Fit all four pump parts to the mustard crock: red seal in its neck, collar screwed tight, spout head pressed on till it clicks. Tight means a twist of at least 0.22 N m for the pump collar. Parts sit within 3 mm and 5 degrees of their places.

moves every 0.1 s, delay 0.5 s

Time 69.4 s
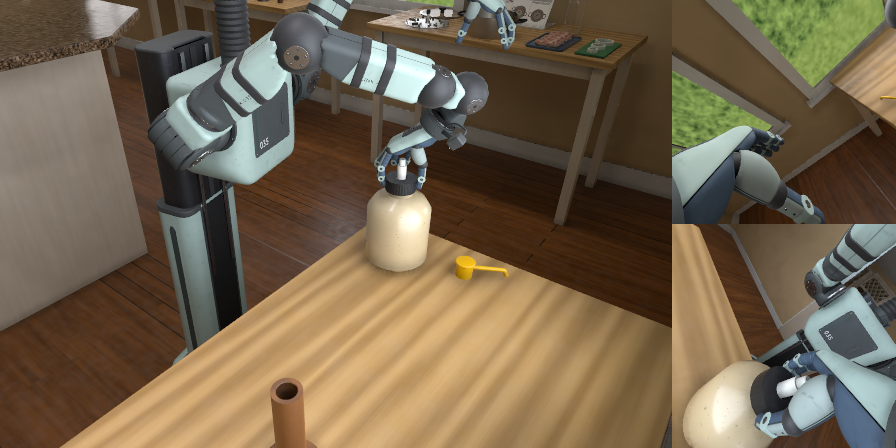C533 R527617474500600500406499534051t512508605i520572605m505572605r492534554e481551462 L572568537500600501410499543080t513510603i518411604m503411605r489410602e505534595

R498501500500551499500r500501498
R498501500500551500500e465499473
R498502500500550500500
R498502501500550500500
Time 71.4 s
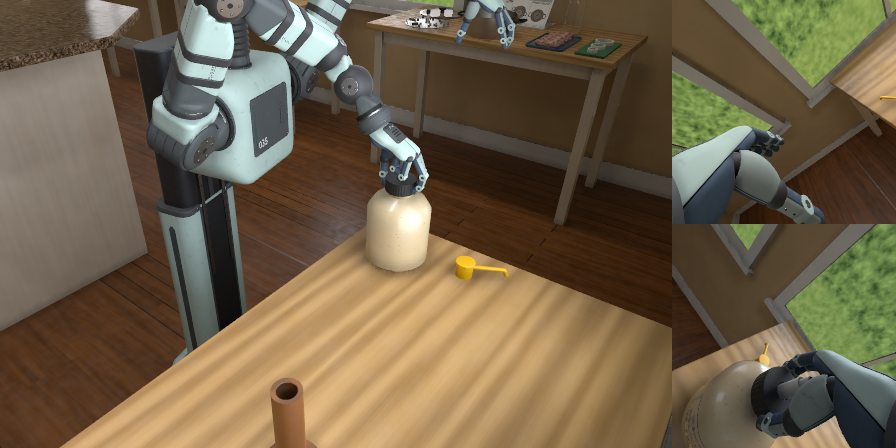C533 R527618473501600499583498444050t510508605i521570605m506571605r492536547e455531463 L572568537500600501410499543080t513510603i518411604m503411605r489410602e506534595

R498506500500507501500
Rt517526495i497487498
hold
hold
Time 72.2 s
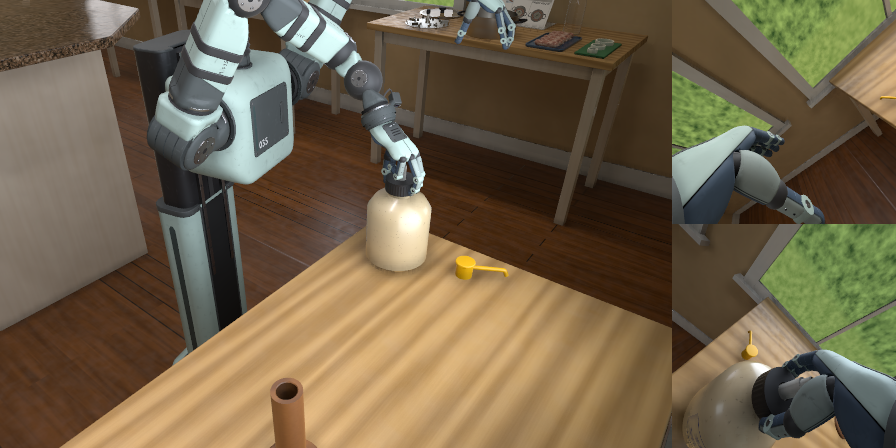C533 R527618473501600499563498422050t507508604i521570605m506571605r492536547e460532472 L572568537500600501410499543080t513510603i518411604m503411605r489410602e505534595

Rt506527495i498486499m499490498
R499500500500500500500t504519498i498490500m499493499
R499501500500496500500t501505500i499497500m500498500
R499501500500492500500t500499500i500500499m501500500
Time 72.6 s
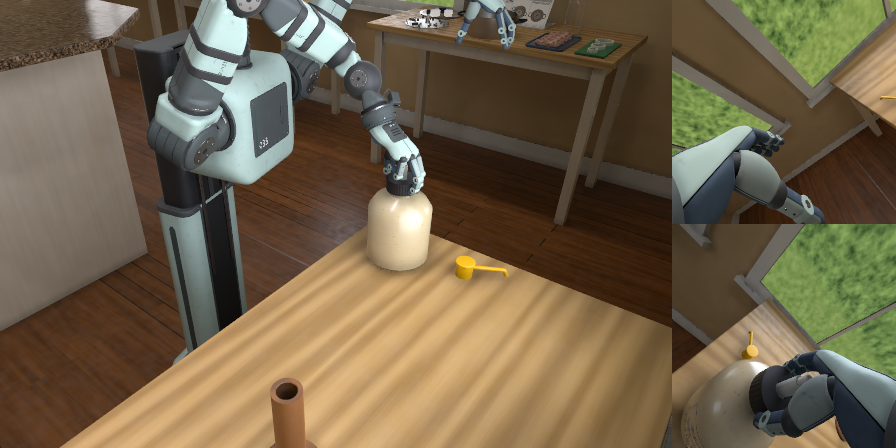C533 R527618473501600499564498423050t517507604i520571605m505569605r492536547e459531471 L572568537500600501410499543080t513510603i518411604m503411605r489410602e505534595

R498501500500492500500i501500500m501501500
R498502500500494500500t500499500i501501500
R499501501500496500500i500501500m500501500
R499499501500497500500t500497500i500503500m500504500
R499494501500495500500t498494500i500507500m500508500r500499503
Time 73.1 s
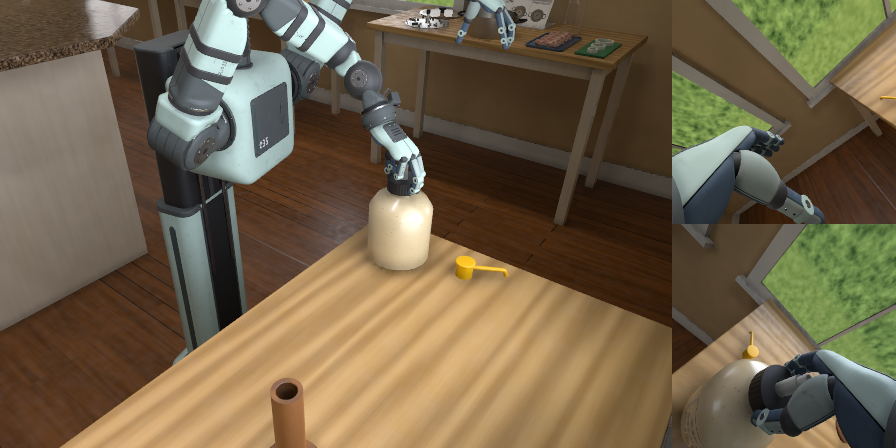C533 R527618473501600499567499426052t518506604i519572605m504570605r492536547e458531470 L572568537500600501410499543080t513510603i518411604m503411605r489410602e505534595

R499486500500491500500t497492500i500510500m501512499r500499504
R499473500500484500500t496492500m501509500r500499504e480496479
R498464498500479501500t496495500i500503500m500505500r500499505e476499466
R498464492500476501500t497498500i500499500m500501500r500499504e477505459
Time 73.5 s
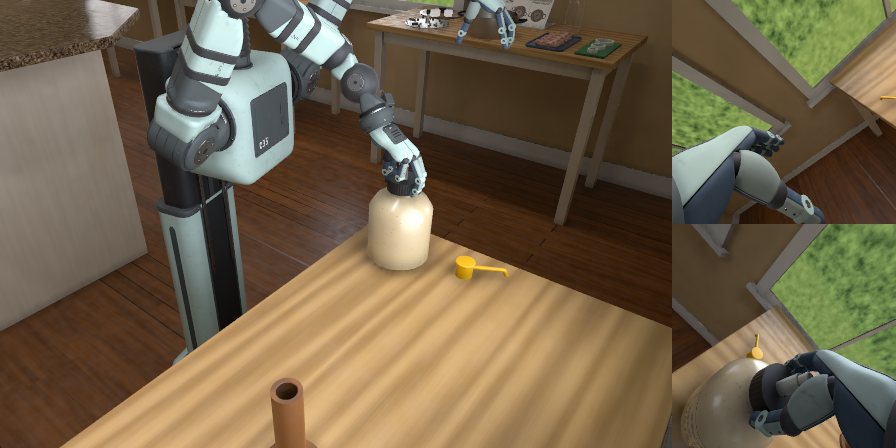C533 R527618473501600499573499432055t518505604i520574605m505571605r492536547e457531468 L572568537500600501410499543080t513510603i518411604m503411605r489410602e505534595

R499474484500475501500r500499504e481512454
R503495470500472500500t499501500e485522447
R508515458500468500500
R515531457500465500500
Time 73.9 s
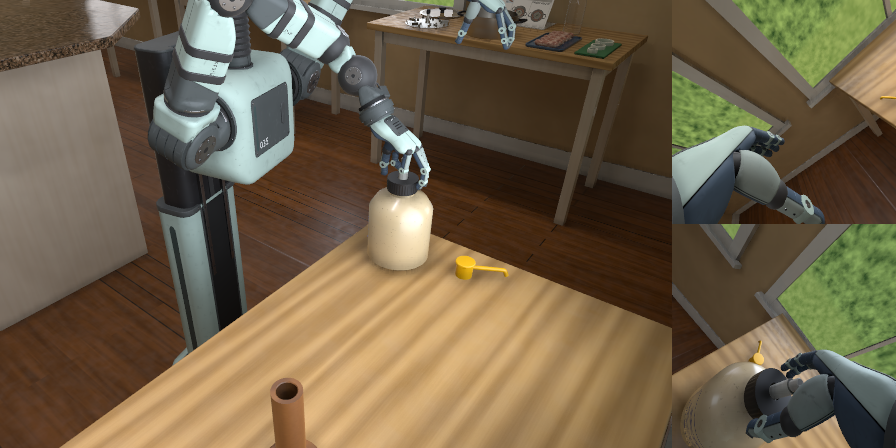C533 R527610474501600499584499445074t515496605i520584605m505583605r492535551e450530460 L572568537500600501410499543080t513510603i518411604m503411605r489410602e505534595

R522540463500463500500
R530545475500463499500
R536546487500462499500
R539546499500462499500
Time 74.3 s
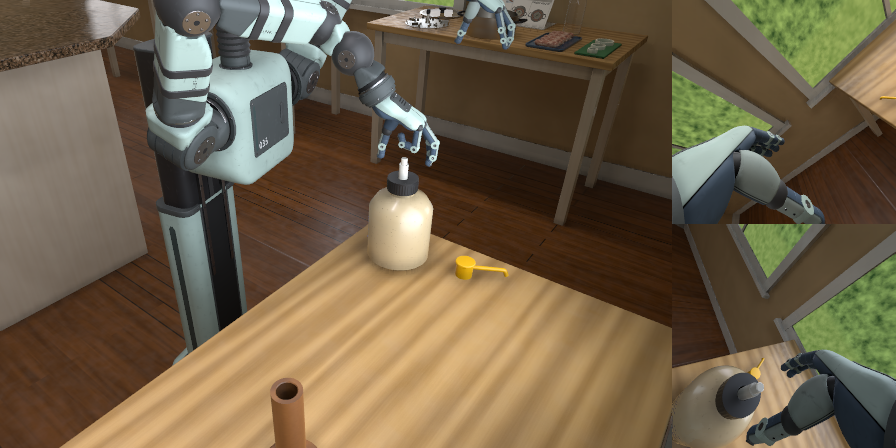C533 R527603467500600499597500475074t513495605i520582605m505583605r492534555e444534445 L572568537500600501410500543080t513510603i518411604m503411605r489410602e505534595

R539543508500464499500
R534537513499468499500
R526529514499474499500
R515519510500483499500
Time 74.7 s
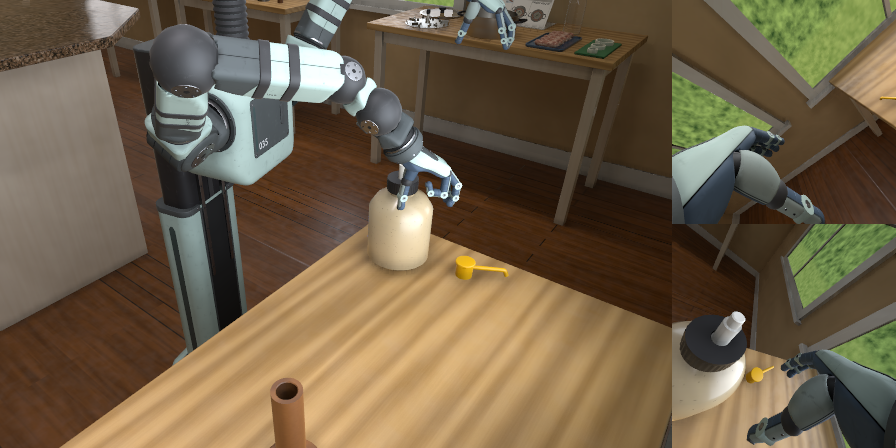C533 R539621450500600500594500534074t513496605i520582605m505583605r492534555e453553427 L572568536500600501410499543080t513510603i518411604m503411605r489410602e505534595

R506512506500490499500
R502505503500495500500
R500502501
hold
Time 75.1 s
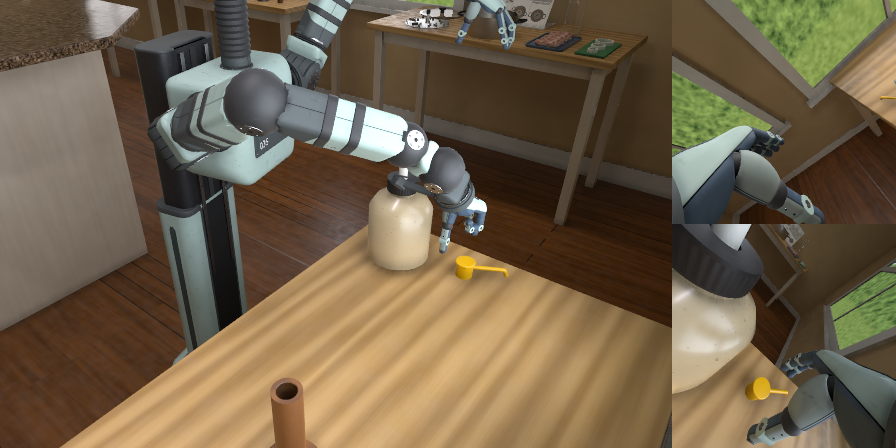C533 R553637453499600500570501572074t513496605i520582605m505583605r492534555e470564431 L572568536500600501410499543080t513510603i518411604m503411605r489410602e505534595

hold
hold
R500504501t500502500i500497500m500497500
R500510503500500499500t500505500i500494500m500494500
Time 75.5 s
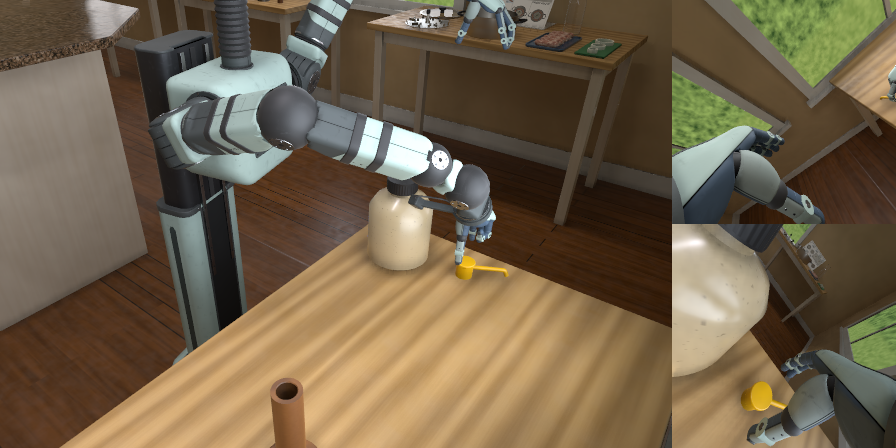C533 R558644456500600500555500583074t513496605i520582605m505583605r492534555e478571436 L572568537500600501410499543080t513510603i518411604m503411605r489410602e505534596

R500518503i500494500
R500523502501500499500t500504500i500494500m500495500
R500521502t500504500i500494500m500495500
R500514501t500504500i500494500m500495500
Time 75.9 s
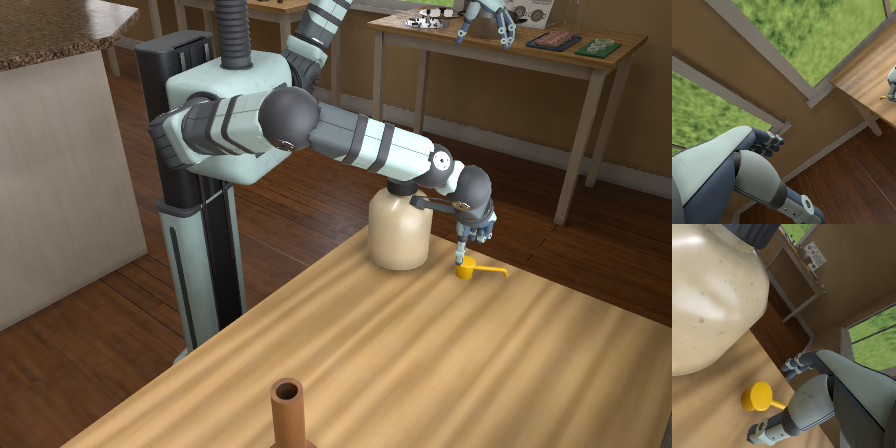C533 R558644456500600500555500583073t513497605i520582605m505583605r492534555e479571436 L572568537500600501410499543080t513510603i518411604m503411605r489410602e505534596

R499506500t500504500i500494500m500495500
R498502500t500504500i500495500m500495500
Rt500504500i500495500m500495500
Rt500504500i500495500m500495500
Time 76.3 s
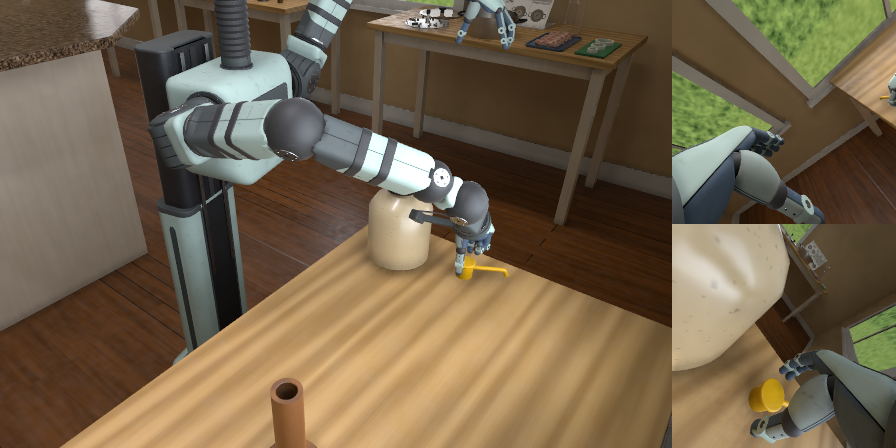C533 R559653457501600501555499583060t513502605i520574605m505576605r492534555e481576436 L572568537500600501410499543080t513510603i518411604m503411605r489410602e505534596

Rt500504500i500495500m500495500
Rt500504500i500495500m500495500
R499499501t500504500i500496500m500495500
Rt500505500i500496500m500495500
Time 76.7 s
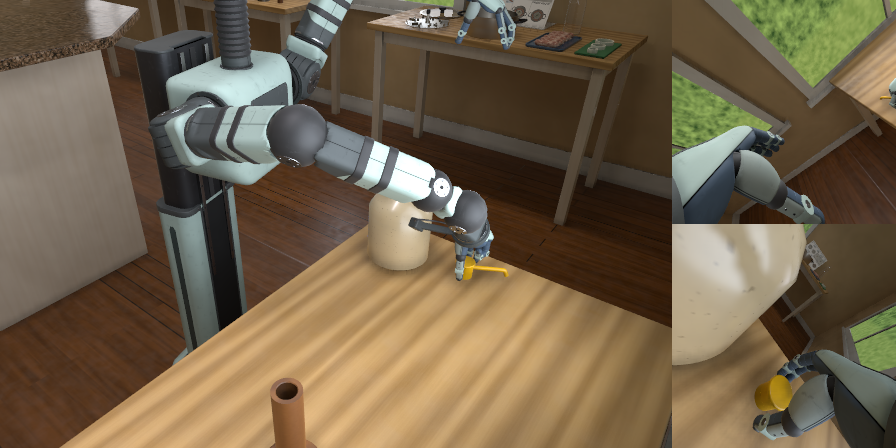C533 R559655457501600500555499583051t513506605i519568605m505570605r492534555e481577436 L572568537500600501410499543080t513510603i518411604m503411605r489410602e505534596

Ri500496500m500495500
Rt500505500i500496500m500495500
Rt500505500i500496500m500495500
Rt500505500i500496500m500495500
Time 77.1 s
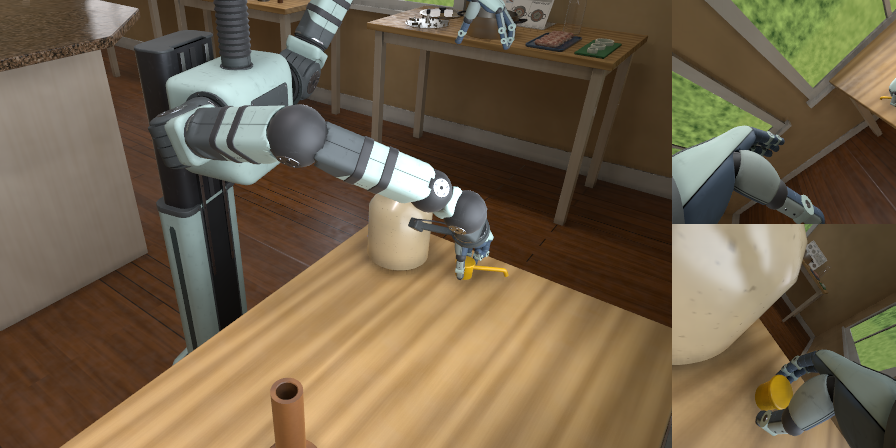C533 R559655457501600500555499583040t513510605i519562605m505564605r492534555e481577436 L572568537500600501410499543080t513510603i518411604m503411605r489410602e505534596

Rt500500499i500501500m500495500
Rm500498500
Rt501509498i500496499m500498499
Rt501518497i499492499m500495498r500500497
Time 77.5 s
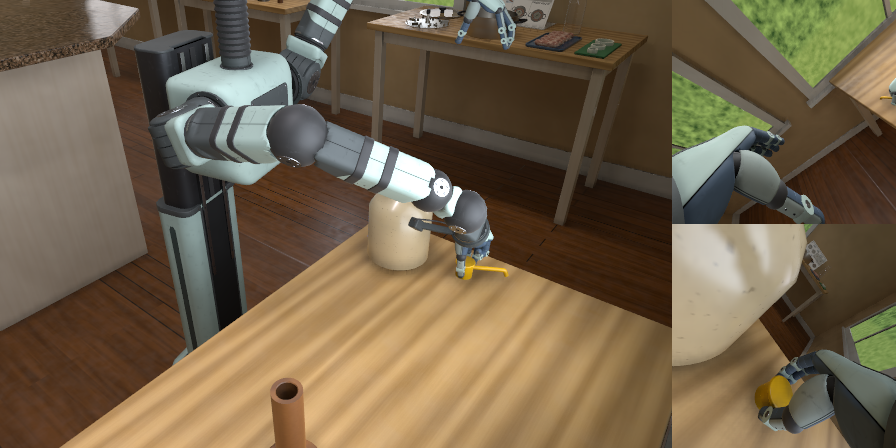C533 R559655457501600500555499583029t513516605i520557605m505558605r492534555e481577436 L572568537500600501410499543080t513510603i518411604m503411605r489410602e505534596

Rt501514498i500494499m500496498
Rt501514498i499493499m500494498
Rt501514497i499492497m500494497r500500498
Rm500493497r500500498
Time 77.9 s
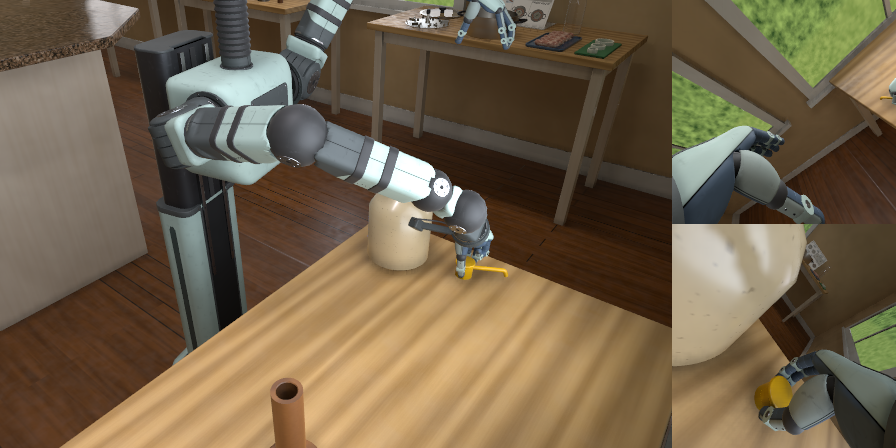C533 R559655457501600500555499583028t513515604i520557605m505555605r492534555e481577436 L572568537500600501410499543080t513510603i518411604m503411605r489410602e505534596

R499499500t501515496r500500498
R499493500t501516496i499492498r500500498
R498485500499502501500r500500498
R497473501499506501500r500500498
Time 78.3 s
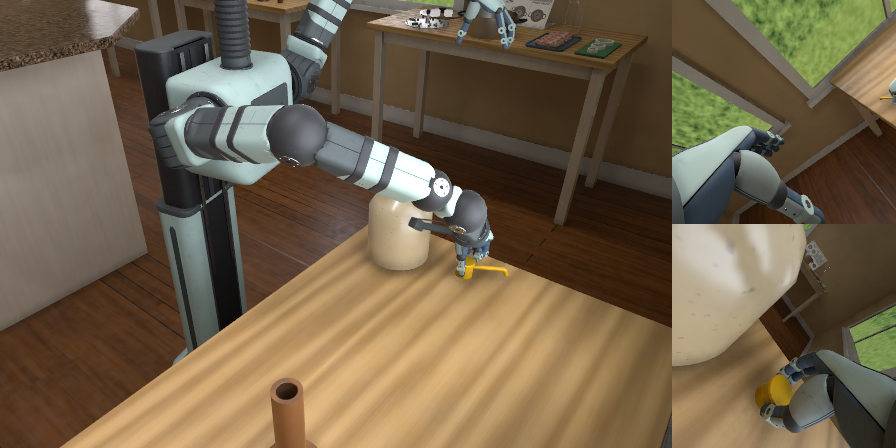C533 R559655457501600500555499583026t513518604i520557606m505556605r492534552e481577436 L572568537500600501410499543080t513510603i518411604m503411605r489410602e505534596

R495461502500511500500t501517496i499491498r500501498
R490448504500517500500
R484441506500520500500t501518495i499490497m499492497
R479440508500521500500t502520495m499491497r500501499
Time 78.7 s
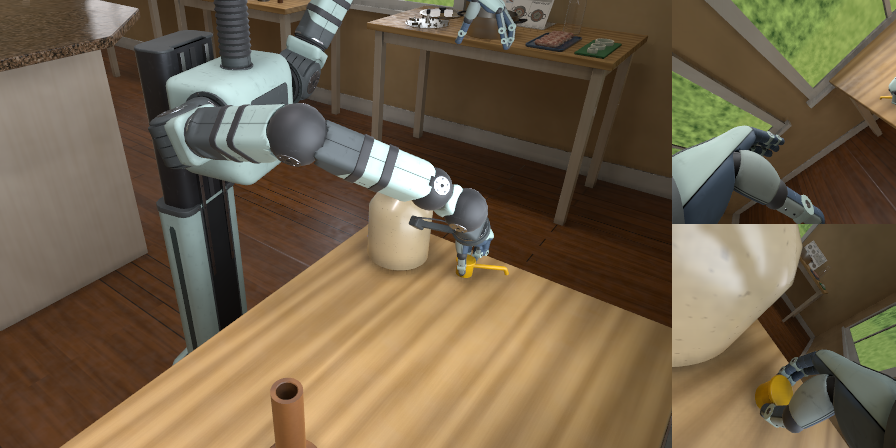C533 R559652457500600500556500583025t513518604i520557605m505555605r492534550e481575436 L572568536500600501410499543080t513510603i518411604m503411605r489410602e505534596

R475441510500521500500e465464499
R472443512500521501500i498490497e464467502
R469445513500521501500e464469507
R466449514500521500500e463471510
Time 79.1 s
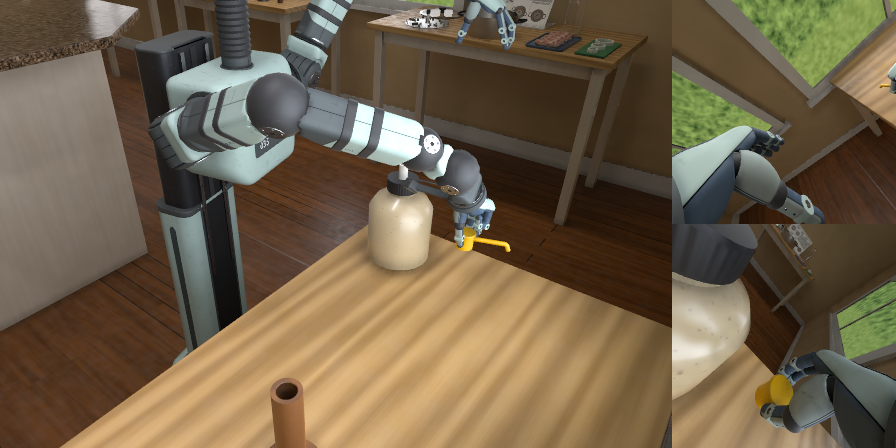C533 R555632458500600500573500568025t513518604i520557605m505555605r492535548e471561434 L572568537500600501410499543080t513510603i518411604m503411605r489410602e505534596

R464455515500520500500e465474512
R465470515499517501500e471481510
R470486513500514501500e478488507
R481501507500510500500
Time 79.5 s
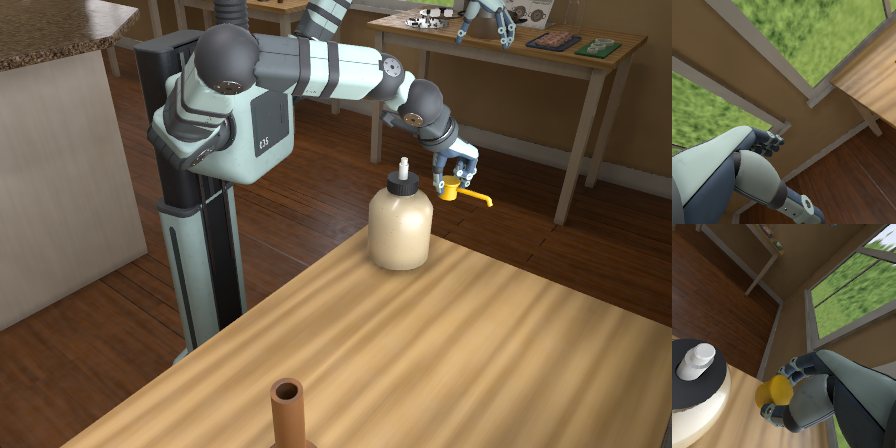C533 R544608463500600500591500542025t513518604i520556605m504555605r492536547e455546435 L572568536500600501410499543080t513510603i518411604m503411605r489410602e505534596

R492509503500506500500
hold
R499503500
hold
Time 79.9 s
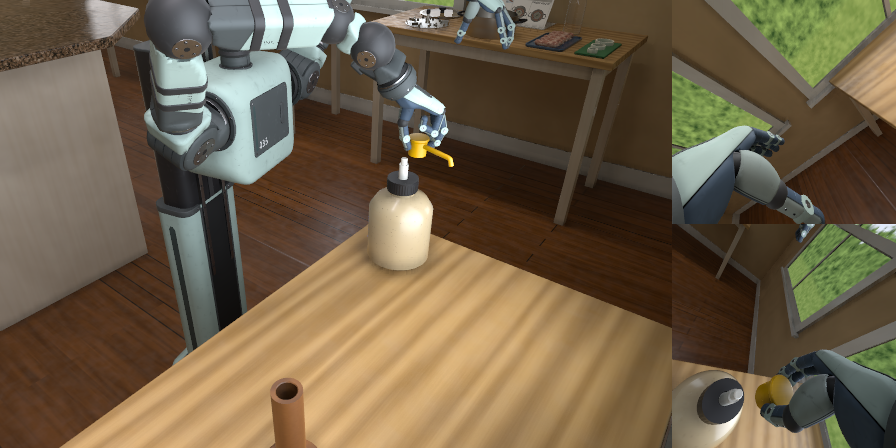C533 R531595469500600500598500520025t513518604i520556605m504555605r492536547e443538438 L572568537500600501410499543080t513510603i518411604m503411605r489410602e505534595

hold
hold
hold
hold
